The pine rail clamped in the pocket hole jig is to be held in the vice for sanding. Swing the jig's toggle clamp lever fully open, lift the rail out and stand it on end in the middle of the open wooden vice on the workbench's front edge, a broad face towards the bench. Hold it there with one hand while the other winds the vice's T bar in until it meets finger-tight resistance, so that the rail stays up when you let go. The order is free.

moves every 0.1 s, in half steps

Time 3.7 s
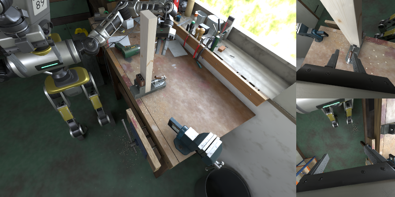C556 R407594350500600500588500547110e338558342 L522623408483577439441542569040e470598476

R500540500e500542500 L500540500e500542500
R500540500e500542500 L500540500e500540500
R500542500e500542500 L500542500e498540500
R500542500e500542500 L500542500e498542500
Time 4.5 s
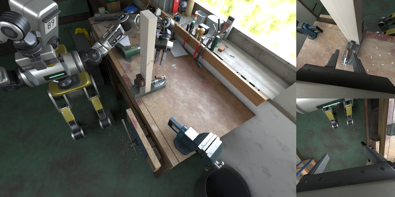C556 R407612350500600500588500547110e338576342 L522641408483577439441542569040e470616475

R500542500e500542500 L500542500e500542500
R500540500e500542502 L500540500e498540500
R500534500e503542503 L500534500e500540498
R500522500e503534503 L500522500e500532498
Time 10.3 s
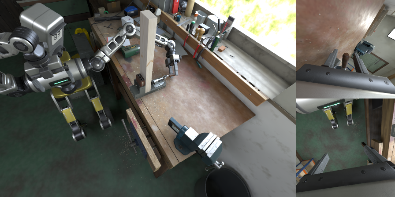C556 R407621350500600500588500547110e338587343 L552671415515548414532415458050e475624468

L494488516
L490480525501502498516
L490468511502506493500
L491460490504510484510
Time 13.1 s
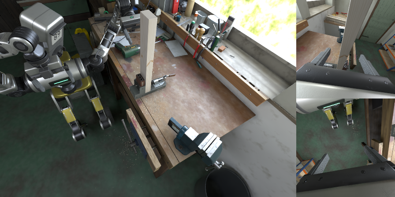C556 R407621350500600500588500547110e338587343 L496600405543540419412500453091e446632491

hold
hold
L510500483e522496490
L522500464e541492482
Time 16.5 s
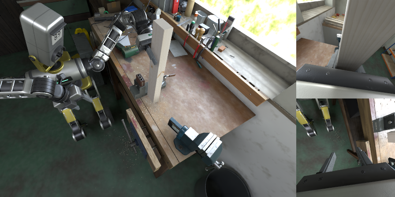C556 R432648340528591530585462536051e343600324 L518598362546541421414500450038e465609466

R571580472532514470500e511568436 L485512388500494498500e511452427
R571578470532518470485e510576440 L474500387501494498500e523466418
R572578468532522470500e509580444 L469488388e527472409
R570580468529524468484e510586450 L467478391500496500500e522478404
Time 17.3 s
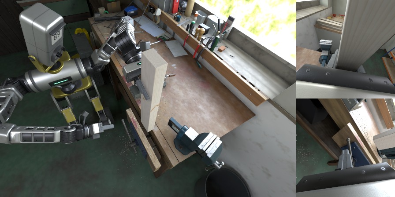C556 R462683327576550541560421485000e349636303 L510597318547542422414501448038e473599429

R563580464515538468500 L511532477496510501500e526524489
R554576468511536470500 L504530493498508499500
R539558476504528476500 L498518500
R525540484502520485500 L499508502
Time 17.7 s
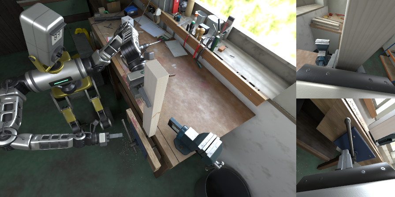C556 R471696321591533526540414469000e352659301 L511603316544540419412500452038e477603428

R512520491500510492500
R503508497499504496500
L498496500
hold
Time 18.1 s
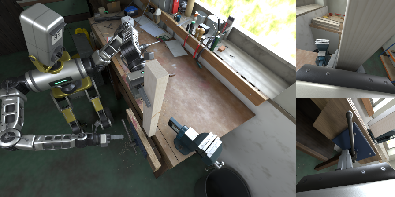C556 R473699320593529521535412467000e352664302 L511603316544540420412500452038e477603428

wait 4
L499496502
hold
hold
hold
L496506501
L496516501
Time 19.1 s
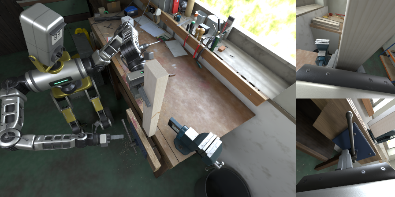C556 R473699320593530522535413467000e352663302 L511603316544540419412500452038e477603428

L498526500
L500534502
L499540502
L499546502
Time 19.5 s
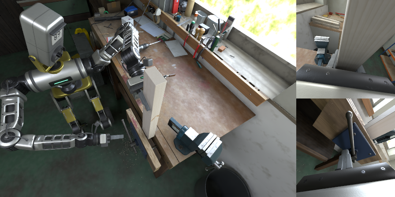C556 R473699320593530522535413467000e352663302 L511611316544540419412500452038e479605430

L500546502
R502500501 L502546501
R516506504 L503540503
R529512509 L501534504
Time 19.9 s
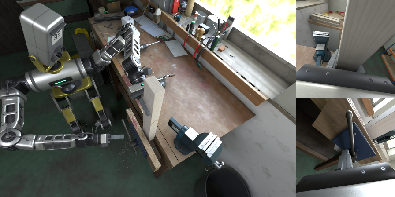C556 R474700320593530522535413467000e354664302 L512621316544540419412500452038e480607432

R538516511 L501526504e512514505
R540516511 L500516502500500502500e511512503
R535514508 L500508502e504506501
R528508505 Le500502500
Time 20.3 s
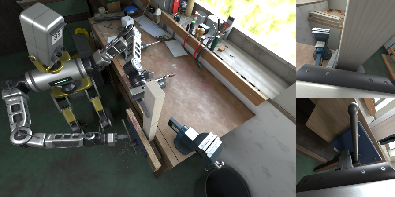C556 R482703323593530522536413467000e361668306 L512625317543541420412500453038e482609433

R515504502
hold
R500500502
hold
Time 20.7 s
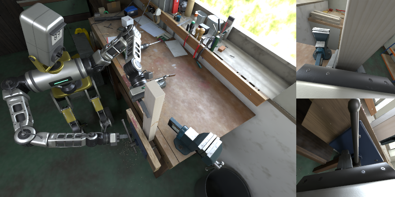C556 R484703323593529522535412467000e363669308 L512625317543541420412500452038e482609433

R500496500
R502476493501502498500 L498498500
R507456486502504493500
R514446474502508491500
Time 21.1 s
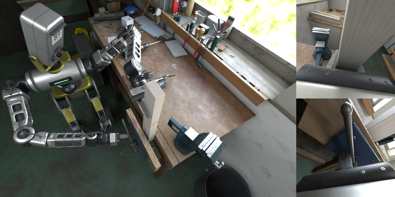C556 R485700322594528521534412466000e363668307 L512625317543541420412500452038e482609433

R523442459502514491500
R531448443500520492500
R534462436498522492500
R532488430499522496500
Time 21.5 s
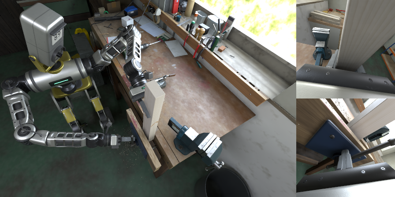C556 R491691313597523510525411462000e367664309 L512625317543541420412500452038e482609433

R530508429500522500500
R527530434499522504500
R522548439498520509500
R515562453498514511500
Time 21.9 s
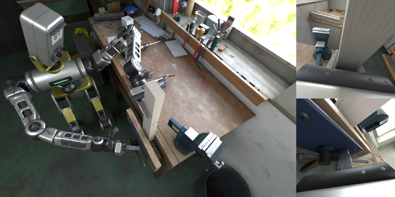C556 R498695301597526497522412459000e375667316 L512625317543541420412500452038e482609433

R506572468500508510500
R499578488501504512500
R491578506499498513500
R484572529499492513500
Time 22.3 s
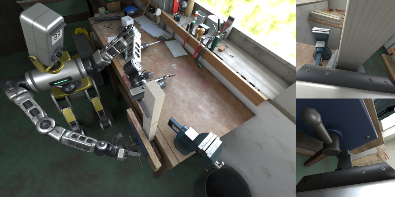C556 R498709297594533494527414458000e379674322 L512625317543541420412500452038e482609433

R479564548500486510500
R474546562500482508500
R470532569499478506500
R469512574500476502500
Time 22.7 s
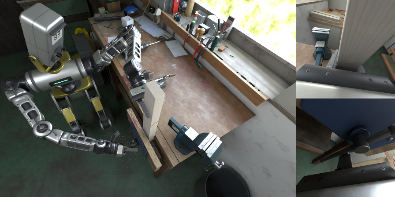C556 R493718307593538505536415462000e374676318 L512626317543541420412500453038e482609433

R467494574502478500500
R472472569501480496500
R476452563502480491500
R483438549502484489500
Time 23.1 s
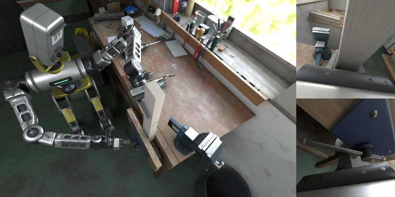C556 R487713319592535517538414466000e367673311 L512626317543541420412500453038e482609433

R491428537502490489500
R500424518503496489500
R509424502503502489500
R518430481502508489500
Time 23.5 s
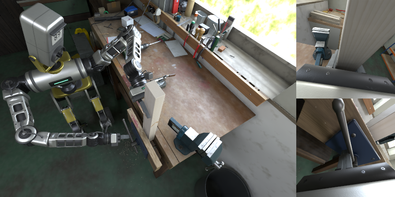C556 R486700321594528519534413465000e364668308 L512626316543541420412500452038e482609433

R526434465501512487500 L499496502
R531446449500516490500
R533470434499520494500
R534492428500524498500
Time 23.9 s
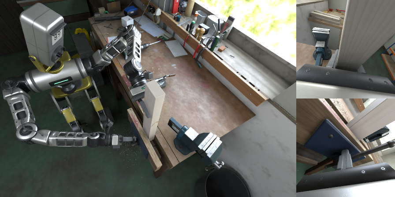C556 R493691312597523510525411462000e369665310 L512625317543541420412500452038e482609433

R530514431500524500500
R526534436499520504500
R521552443500518508500
R514564455498514511500e540526544
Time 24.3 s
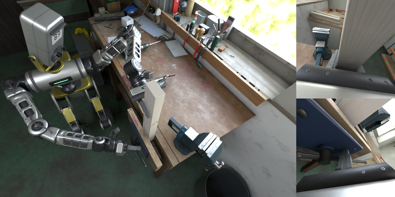C556 R499695302597525498522412458000e377668318 L512625317543541420412500452038e482609433

R506574474498508511500e533530543
R497576495499502513500e521532534
R489574513501496512500e507528519
R482568535500488510500
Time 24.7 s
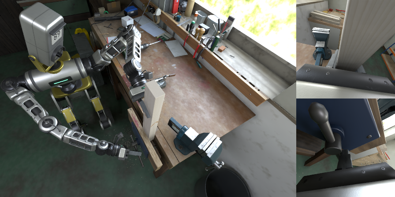C556 R499710298594534495528414458000e381674324 L512625317543541420412500453038e482609433

R478558553500484508500
R474540562500482508500
R470524569499478504500
R469504574500476500500
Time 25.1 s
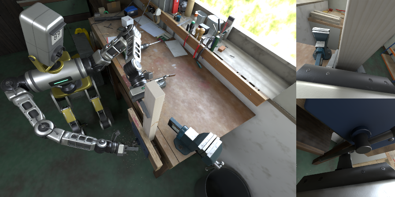C556 R494718309592538506537415462000e375675319 L512626317543541420412500453038e482609433

R469486574501478498500
R473464568501480496500
R478448561502482493500
R485440547502486491500
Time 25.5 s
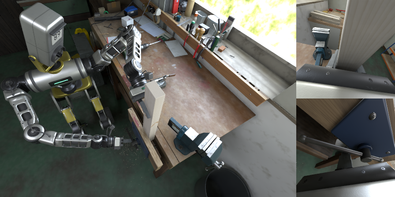C556 R488713320592535517539414466000e368672312 L512626316543541420412500453038e482609433

R492438535502490489500
R497450523502494491500
R500464516
R501472514
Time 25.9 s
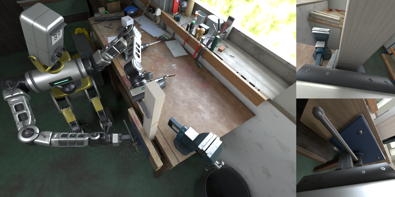C556 R487705322593531520536413466000e366669309 L512626316543541420412500453038e482609433

R499478515501498496500
R499480515
hold
hold
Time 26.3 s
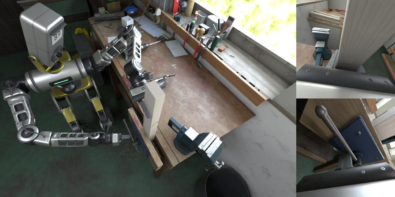C556 R487704322593531520536413466000e366669309 L512626316543541420412500453038e482609433

L499498502498500500540
L499498502498500500540
L499500502500500500525
hold
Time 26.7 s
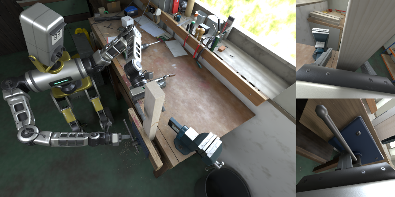C556 R487704322593531520536413466000e366669309 L512625316543540419412500453080e482609433

hold
hold
R499484513 L496500507
R493490512500496498500 L485496524
R484498510500496500500 L475490547
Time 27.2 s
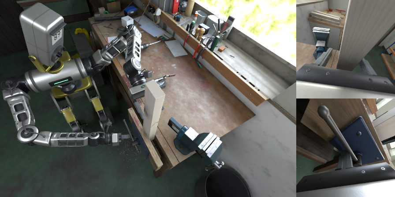C556 R486704323593530521536413467000e366669309 L511625320543540419412500453080e482609435

R472494505 L463484567
R464494494 L459486576
R461488491 L458486580
R454486491 L457486578
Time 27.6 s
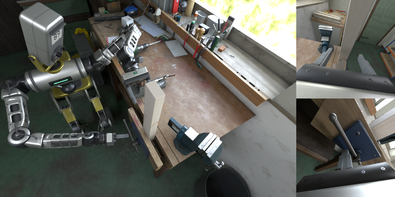C556 R478702322593530521536413467000e359667305 L502622336543540419412500453080e482616449

R443482487 L467488560
R434476483 L478494538
R443480487 L490498519
R461488491
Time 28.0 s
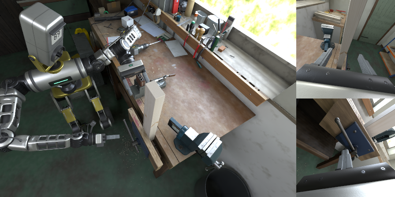C556 R466698320593530521536413467000e347661300 L498620343543540419412500453080e482621456

R481494497
hold
hold
hold
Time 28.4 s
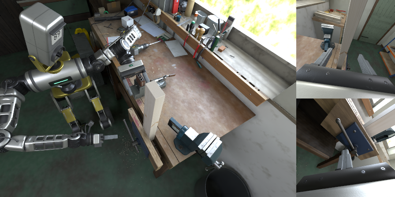C556 R465698319593530522536413467000e345660299 L498621343543540419412500453080e482621456

hold
hold
hold
hold
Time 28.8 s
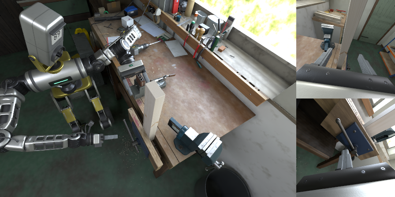C556 R465698319593530522536413467000e345660299 L498621343543540419412500453080e482621456

hold
hold
hold
hold
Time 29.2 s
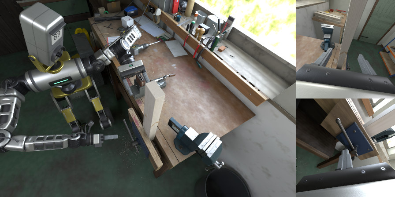C556 R465698319593530522536413467000e345660299 L498621343543540419412500453080e482621456

done
